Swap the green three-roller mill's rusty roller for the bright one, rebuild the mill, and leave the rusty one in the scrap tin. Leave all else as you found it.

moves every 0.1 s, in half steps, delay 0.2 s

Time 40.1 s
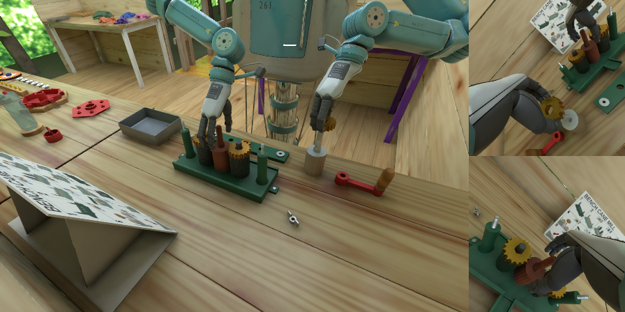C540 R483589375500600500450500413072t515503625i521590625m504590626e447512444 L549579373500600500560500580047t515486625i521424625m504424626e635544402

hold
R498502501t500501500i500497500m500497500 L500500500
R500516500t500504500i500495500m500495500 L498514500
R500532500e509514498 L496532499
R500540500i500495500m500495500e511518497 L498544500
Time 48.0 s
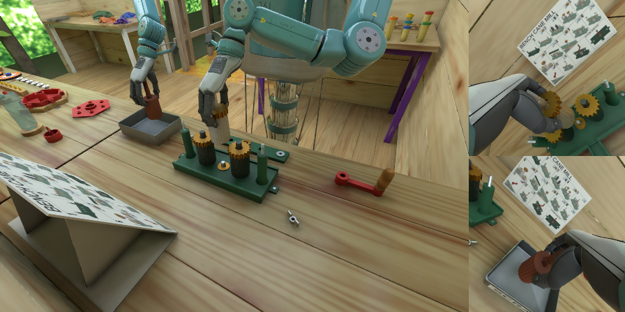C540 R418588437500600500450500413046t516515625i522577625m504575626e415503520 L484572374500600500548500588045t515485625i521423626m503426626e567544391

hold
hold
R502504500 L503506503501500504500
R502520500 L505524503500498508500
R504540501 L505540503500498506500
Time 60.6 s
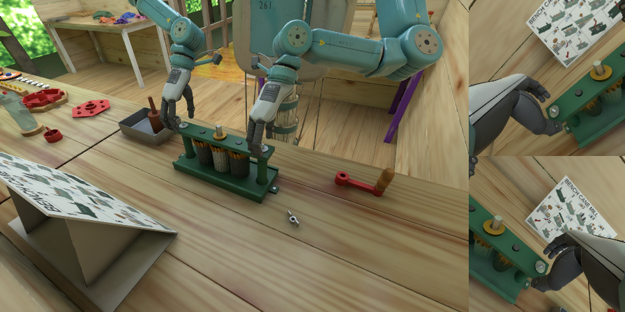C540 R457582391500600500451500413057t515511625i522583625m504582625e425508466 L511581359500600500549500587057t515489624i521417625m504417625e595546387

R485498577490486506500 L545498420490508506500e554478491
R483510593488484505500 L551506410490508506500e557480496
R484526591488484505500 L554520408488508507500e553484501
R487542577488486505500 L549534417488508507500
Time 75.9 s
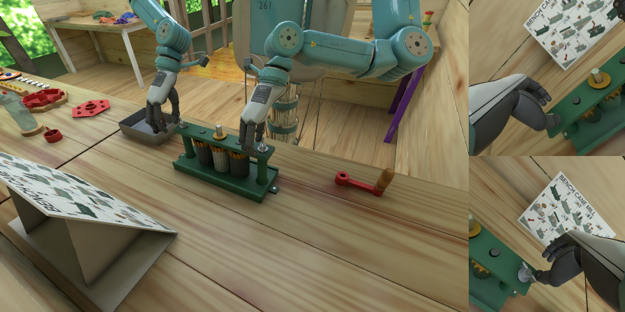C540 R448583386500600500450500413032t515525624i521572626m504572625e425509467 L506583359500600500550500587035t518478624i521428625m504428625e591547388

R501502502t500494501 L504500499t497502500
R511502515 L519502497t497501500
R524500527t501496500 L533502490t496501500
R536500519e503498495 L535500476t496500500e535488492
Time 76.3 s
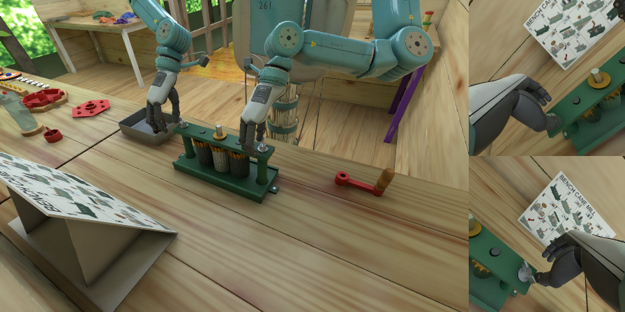C540 R448583387500600500450500413035t513522624i521572626m504572625e425509467 L506583359500600500550500587038t517480625i521428625m504428625e591547388

R543500500t502497500 L524500463
R539500477 L505500454t496499500
R528500464t503499501 L488500456
R509498457t504501501 L470498470t498496499
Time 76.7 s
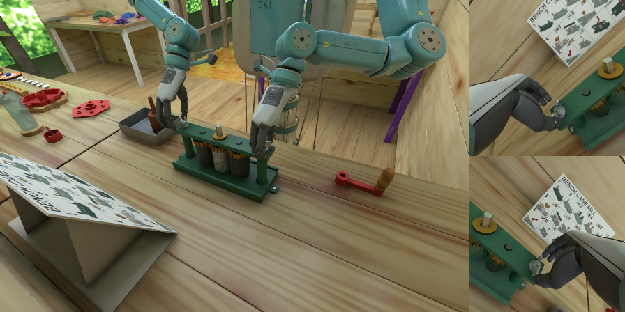C540 R455583390500600500450500413038t513519624i521572626m504572625e425509466 L512583355500600500550500587039t516482625i521428625m504428625e597546387

R494498457 L460498486t499495499
R485500468t505506500 L465500500t501493499
R483500479t505511499 L474498506t505491499
R485500486t506516499 L482498506t509489500
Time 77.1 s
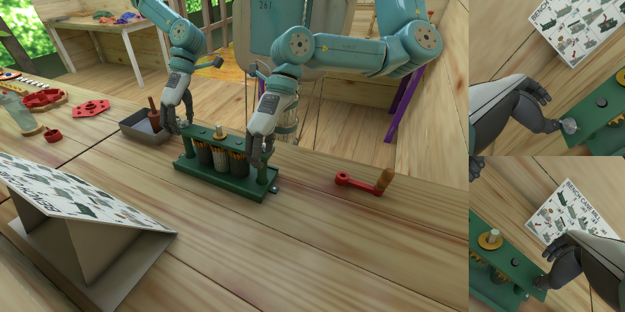C540 R458583382500600500450500413045t512512625i521572626m504572625e430510460 L508583348501600501550499587042t509485624i521428625m504428625e591544385

Rt505520499 Lt512488500
Rt505524498 Lt514488499
Rt505526497 Lt516487499
Rt505529496 Lt517486499
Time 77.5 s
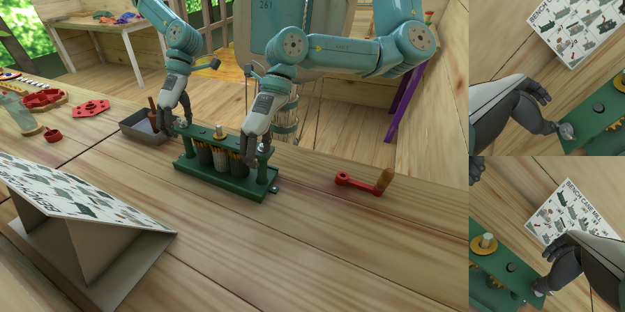C540 R456583381500600501451501413050t514507625i521572626m504572625e430510460 L506584349501600500550499587041t505484624i521428625m504428625e589544385

Rt505530496 Lt518486499
Rt505531495 Lt519485498
Rt505532494 Lt519485498
Rt506533493 Lt519485498
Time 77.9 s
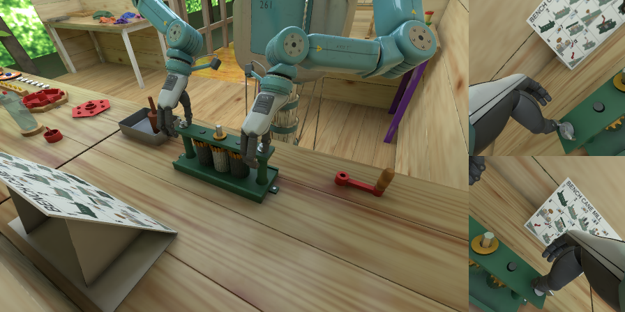C540 R457584381500600501451501413046t515511625i521572626m504572625e430511460 L507584349501600500550499586039t508482624i521428625m504428625e589544385

Rt506533493 Lt519485497
Rt506534492 Lt519484497
Rt506534492 Lt520484497
Rt506535491
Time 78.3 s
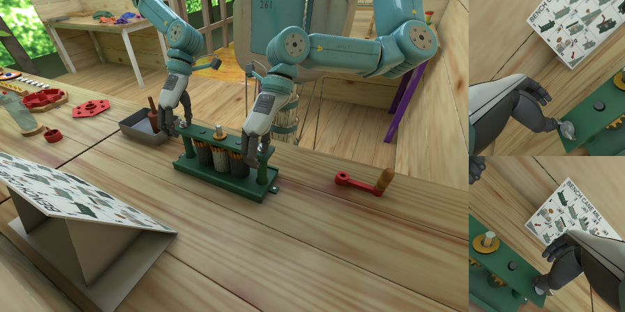C540 R457584381500600501451501413043t515514625i521572626m504572625e430511460 L507584349501600500550499586038t511481624i521428625m504428625e590544385

Rt506535491
Rt505535490 Lt519484496
Lt520484496
hold
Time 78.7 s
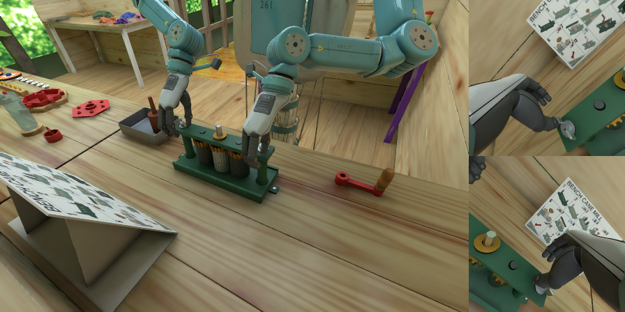C540 R457584382500600501451501413040t516517625i521572626m504572625e430511460 L507584349502600500551499586037t513480624i521428625m504428625e590544385

hold
hold
R485486486 L481480503t520489496i500495500m500495500
R487476486t504532491 L483462502t520494497i500491500m500491500
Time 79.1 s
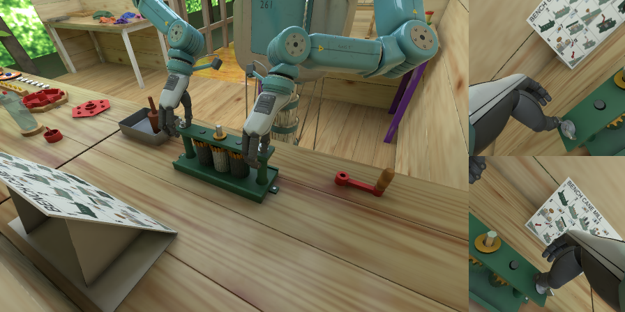C540 R457584382501600501451501413038t516519624i521572626m504572625e430511460 L508584349502600500551499586037t514480624i521428625m504428625e590544385

R486462490t501529491 L491448502t520496497
R500462510t497488504e493474502 L510450509t515500498
R501460519t496475508e487472511 L543466509t496508501
R502470523t496475508e486478515 L571486505t484511502
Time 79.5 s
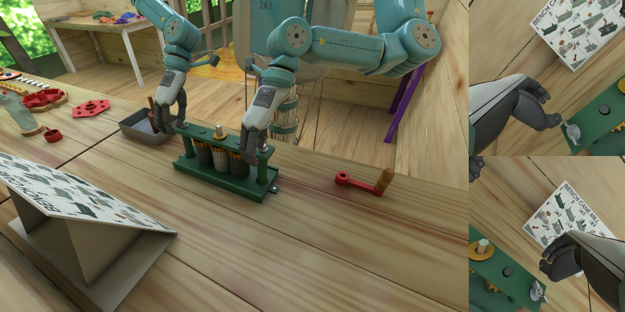C540 R456580379500600500450500413008t520549616i521572626m504572625e429509460 L506578348500600500551500586040t528475623i521420625m504420625e590543384

R498480533t498485504 L589498506t483510502
R493486546t499493501 L597500510t489506501e601488509
R489490559 L602500513
R490490565 L602502511t498502500
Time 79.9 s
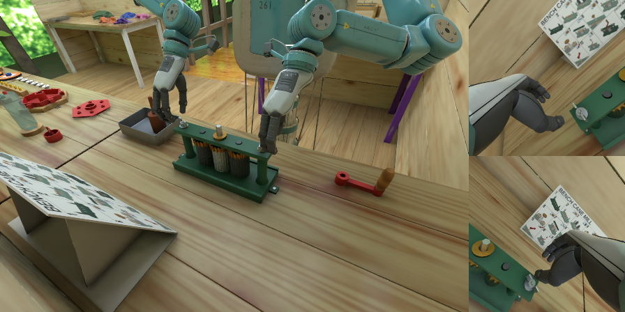C540 R456573385500600500450500413033t515524625i521572626m504572625e426504464 L519573350500600500550500587051t520484624i521419625m504419625e602541384

R489490567 L603508509
R489492569 L603514509
R488492571 L600520511
R491492570e480488557 L598526510
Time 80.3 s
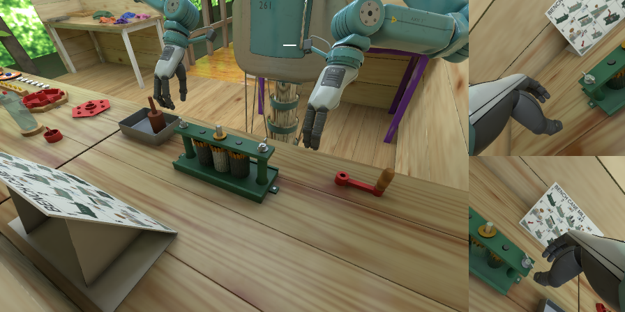C540 R454571398500600499450499413036t515521625i521572626m504572625e420503474 L541574352500600500550500587054t515487624i521419625m504419625e625536388

R491492570 L595532507
R489490567 L589540508
R490492564 L570552507
R491494553 L550558504
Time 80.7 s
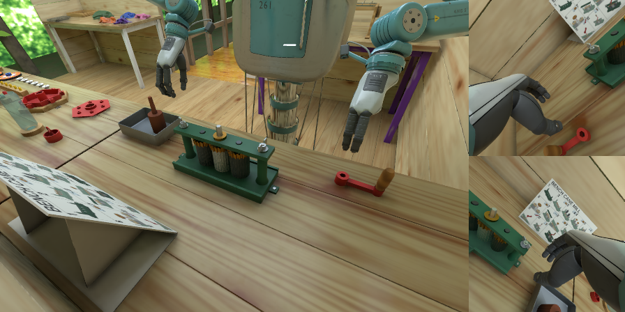C540 R452569411500600499450499413036t515521625i521572626m504572625e416501487 L559578354500600500550500587054t515488624i521419625m504419625e644524396

R492496539 L528556503
R495496528 L512546501
R499498514 L502528500
hold
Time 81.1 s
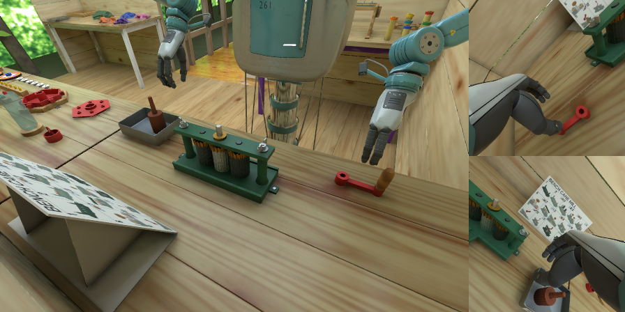C540 R450567424500600499450499413036t515521625i521572626m504572625e414501499 L573590355500600500550500587054t515488624i521419625m504419625e651518400

hold
hold
hold
L502516500t500497500i500503500m500503500
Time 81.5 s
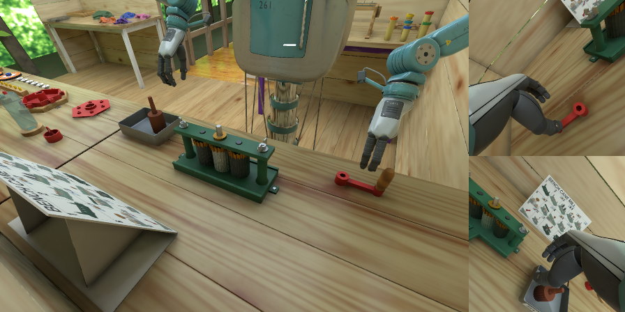C540 R450567426500600500450500413036t515521625i521572626m504572625e414501501 L574594355500600500550500587054t515488624i521419625m504419625e650520401

L502536500t500495500i500505500m500505500
L501558502t500495500
L501574502t500495500i500505500m500505500e484542506
L502578500t500496500i500504500m500505500
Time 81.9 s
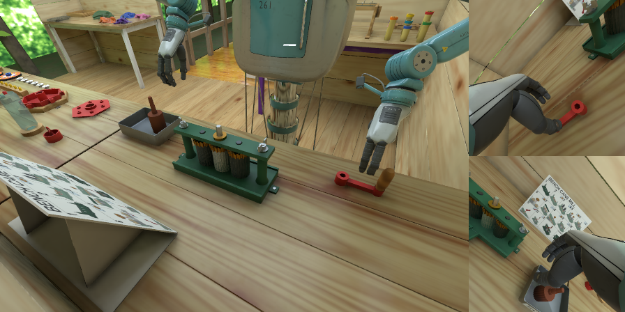C540 R450567426500600500450500413036t515521625i521572626m504572625e414501501 L574597355500600500550500587050t515486624i521421625m504421625e650522401

L500572500t500496500i500504500m500505500
L500556502t500496500i500504500m500505500
L500536500t500496500i500504500m500505500
L500518500t500496500i500504500m500505500
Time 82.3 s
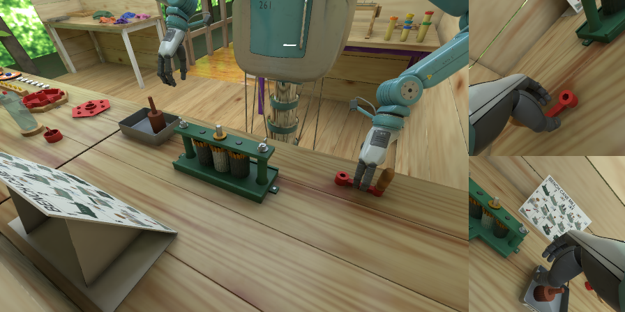C540 R450567426500600500450500413036t515521625i521572626m504572625e414501500 L574613355500600500550499587039t515481624i521426625m504427625e646532403

L500506500t500496500i500504500m500505500
Lt500496500i500504500m500505500
Lt500496500i500504500m500505500
Lt500496500i500504500m500505500
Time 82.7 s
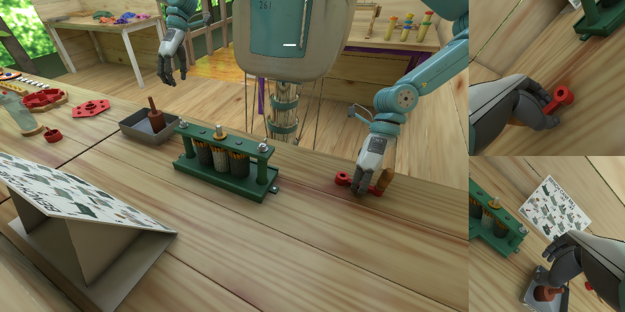C540 R450567426500600500450500413036t515521625i521572626m504572625e414501500 L574618355500600500550500587029t515476624i521432625m504434625e645535404

Lt500496500i500504500m500505500
Lt500495500i500504500m500501500
Lt500495500i500504500m500499500
Lt499495500i500504500
